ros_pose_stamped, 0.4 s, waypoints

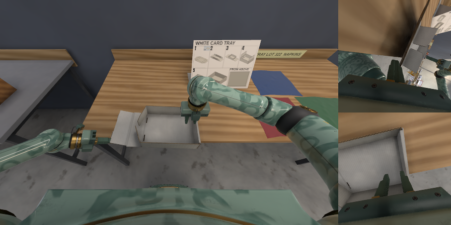R 419 -103 108, 1 1 -100, 0 -100 -1, 30. L 347 283 38, 23 -79 -57, 16 -54 82, 0. Base. Head 0 54. Camera 136 0 571, 58 0 -81, 0 -100 0
right_pose: {position: {x: 0.4188, y: -0.1025, z: 0.1076}, orientation: {x: -1.000, y: -0.002, z: -0.005, w: 0.006}}
right_gripper: {position: 0.0301}
left_pose: {position: {x: 0.3474, y: 0.2835, z: 0.0381}, orientation: {x: 0.876, y: 0.127, z: 0.065, w: 0.461}}
left_gripper: {position: 0.0000}
base: {forward: 0.0000, left: 0.0000, turn_left: 0.000}
head: {pan: 0.001, tilt: 0.948}

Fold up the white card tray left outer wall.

right_pose: {position: {x: 0.4094, y: 0.0430, z: 0.1104}, orientation: {x: -0.987, y: 0.014, z: -0.161, w: 0.002}}
right_gripper: {position: 0.0331}
left_pose: {position: {x: 0.3474, y: 0.2835, z: 0.0383}, orientation: {x: 0.876, y: 0.127, z: 0.065, w: 0.461}}
